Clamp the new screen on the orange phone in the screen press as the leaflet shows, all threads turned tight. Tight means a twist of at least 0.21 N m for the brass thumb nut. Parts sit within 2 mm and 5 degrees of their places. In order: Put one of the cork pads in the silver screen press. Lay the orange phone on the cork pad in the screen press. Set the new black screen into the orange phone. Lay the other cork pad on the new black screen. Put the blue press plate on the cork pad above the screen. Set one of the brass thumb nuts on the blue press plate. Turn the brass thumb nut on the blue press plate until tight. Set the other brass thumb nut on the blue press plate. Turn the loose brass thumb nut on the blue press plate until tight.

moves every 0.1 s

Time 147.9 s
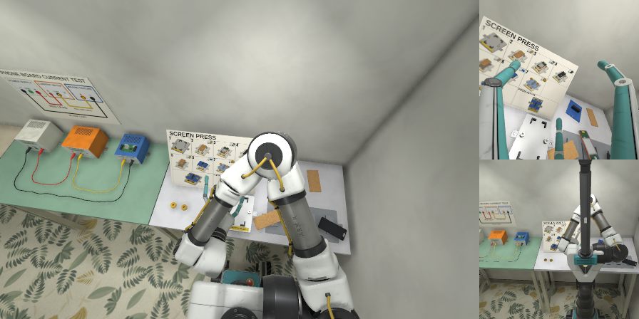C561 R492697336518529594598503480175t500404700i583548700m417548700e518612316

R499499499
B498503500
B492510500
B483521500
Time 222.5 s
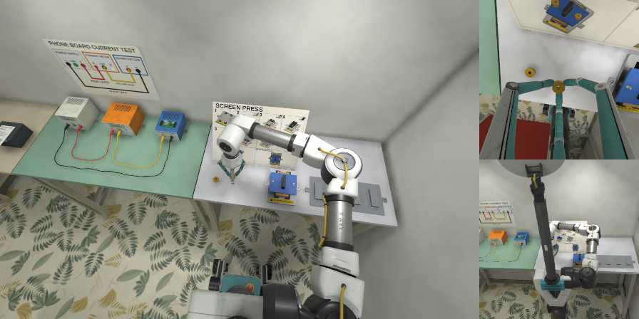C561 R493733360500600500592500461022t500482699i515508699m485509699e573651326

R560470494500443500500t500508498i491492497m509493497
R567476494500440500500t500510498i489491496m511492496
R571482494500439500500t500511497i487491495m512491495
R573489493500440499500m513491495e558498468
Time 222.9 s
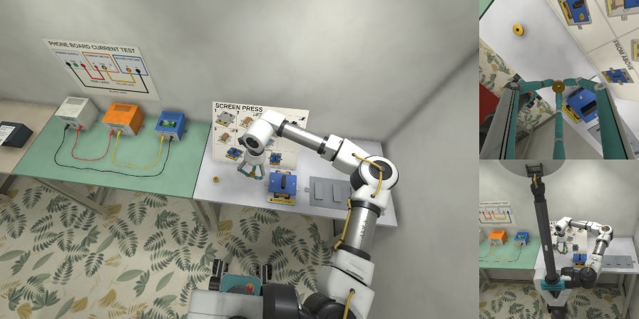C561 R516725359499600501596501530021t500482699i515508699m485508699e593648318

R573495493500440499500t500512496
R573502493500440499500i487491495m512491495
R571508493499439499500
R566515494499441499500
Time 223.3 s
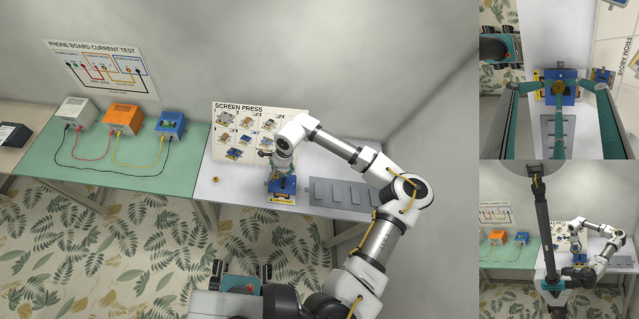C561 R541727357499600500553500585021t500482699i515508699m485508699e611650306

R558518494499443499500
R547520495500450500500
R536519496500458500500e520508478
R524516497500469499500e513505485
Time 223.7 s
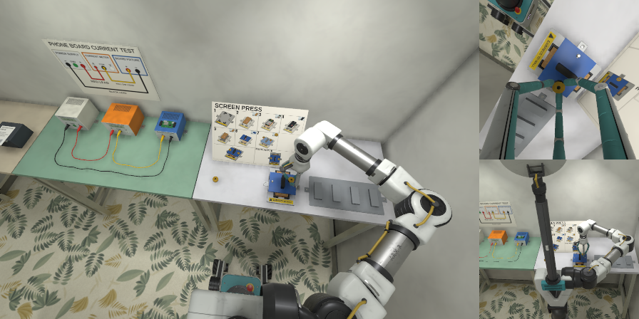C561 R557734356499600500499500600021t500482699i515508699m485508699e621655296

R514512498500478499500
R507507499500488499500t500507498i492493497m507493497
R502502499
Rt500508498
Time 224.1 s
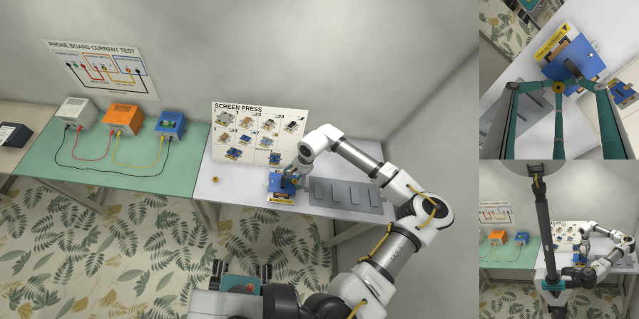C561 R560737356500600500484500599022t500481699i515508699m485508699e623656294

hold
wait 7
R499501500
R499504500
R499506500
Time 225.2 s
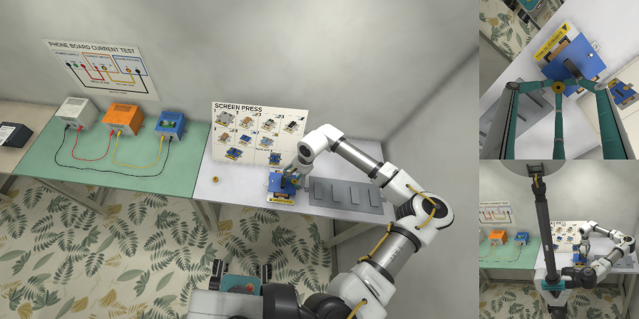C561 R560737356500600500484500599022t500481699i515508699m485508699e623656294

R499506499
R499506499
R499506499
R499505499
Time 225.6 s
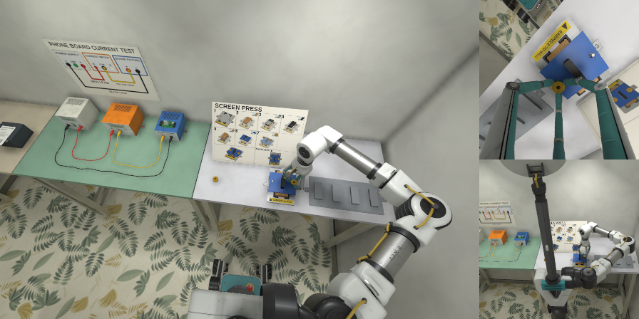C561 R560740356500600500484500599022t500481699i515508699m485508699e623657294

R499503499
hold
hold
hold
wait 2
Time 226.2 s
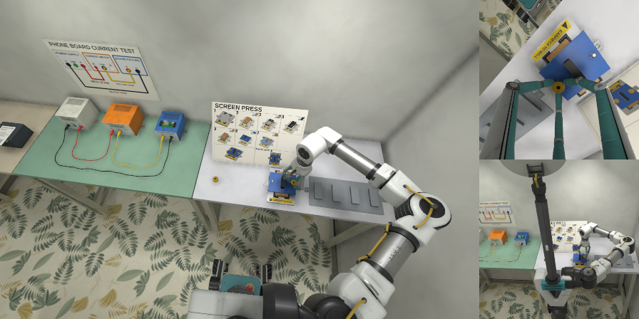C561 R560741356500600500484500599022t500481699i515508699m485508699e623657294

R499499499500525500500
R499499499500550500500
R499499499500568500500
R499499499500573500500e502499498
